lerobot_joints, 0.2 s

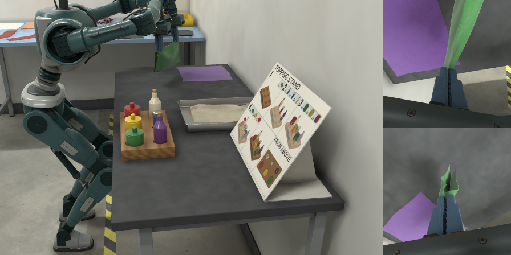R joints 105 13 -88 90 -77 89 20, 436 30 970, 5 9 -99, -86 52 0, 2. L joints 102 39 -87 89 89 -96 -71, 537 200 971, 18 5 -98, -85 52 -13, 2. Torso joints 290. Base. Camera 244 -1919 1448, 16 90 -41, 99 -17 1
{"right_j1.pos": 105.0, "right_j2.pos": 12.6, "right_j3.pos": -87.9, "right_j4.pos": 90.3, "right_j5.pos": -77.3, "right_j6.pos": 89.4, "right_j7.pos": 19.7, "right_grip.pos": 2, "left_j1.pos": 101.9, "left_j2.pos": 38.6, "left_j3.pos": -87.2, "left_j4.pos": 88.6, "left_j5.pos": 89.4, "left_j6.pos": -96.0, "left_j7.pos": -71.3, "left_grip.pos": 2, "t1.pos": 289.7, "forward.pos": 0.0, "left.pos": 0.0, "turn_left.pos": 0.0}

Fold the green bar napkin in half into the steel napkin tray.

{"right_j1.pos": 105.4, "right_j2.pos": 13.1, "right_j3.pos": -88.3, "right_j4.pos": 89.1, "right_j5.pos": -78.4, "right_j6.pos": 88.1, "right_j7.pos": 25.5, "right_grip.pos": 0, "left_j1.pos": 101.1, "left_j2.pos": 34.1, "left_j3.pos": -86.7, "left_j4.pos": 82.0, "left_j5.pos": 86.2, "left_j6.pos": -92.5, "left_j7.pos": -81.6, "left_grip.pos": 0, "t1.pos": 289.6, "forward.pos": 0.0, "left.pos": -0.1, "turn_left.pos": 0.0}
